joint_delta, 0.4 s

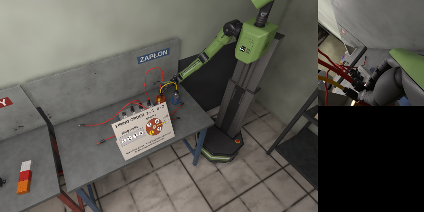R joints 4 26 47 29 114, 534 -399 140, 84 52 -14, 51 -86 -6, 7, tips 24 32 124, 18 54 124, 8 54 124, -10 43 56. Torso joints 937. Base. Camera 1348 534 1348, -43 -51 -75, -76 65 -1

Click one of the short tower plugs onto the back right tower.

R482503527491507501t499499500i500502500m499501500r500500500 B500500500
